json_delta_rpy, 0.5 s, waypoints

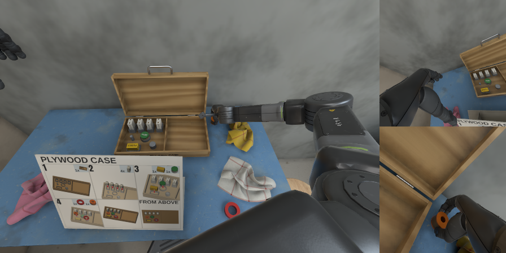R 539 -371 25, 14 -8 -99, 93 -34 16, 35, tips 15 21 124, 24 71 125, 6 72 125, -10 41 58, -21 40 52. L 456 195 495, 0 0 -100, -100 0 0, 96, tips 15 12 123, 21 -106 124, 4 -106 125, -13 -107 122, -28 -104 102. Base. Head -22 50. Camera 69 -30 648, 59 -24 -77, -37 -93 0

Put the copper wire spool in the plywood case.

{"right": {"position": {"x": -21.4, "y": 17.6, "z": 63.4}, "rotation": {"roll": 0.2, "pitch": 0.0, "yaw": 0.8}, "grip": 0.21, "thumb": {"thumb_x": 1.2, "thumb_y": 17.8, "thumb_z": -4.0}, "index": {"index_x": -1.1, "index_y": -8.8, "index_z": -2.0}, "middle": {"middle_x": -0.2, "middle_y": -8.6, "middle_z": -2.3}, "ring": {"ring_x": -0.8, "ring_y": 1.2, "ring_z": -1.2}, "little": {"little_x": 0.1, "little_y": 1.0, "little_z": -0.8}}, "left": {"position": {"x": -0.2, "y": 0.5, "z": 0.0}, "rotation": {"roll": 0.0, "pitch": -0.1, "yaw": 0.0}}, "base": {"forward": -0.3, "left": 0.0, "turn_left": 0.0}}
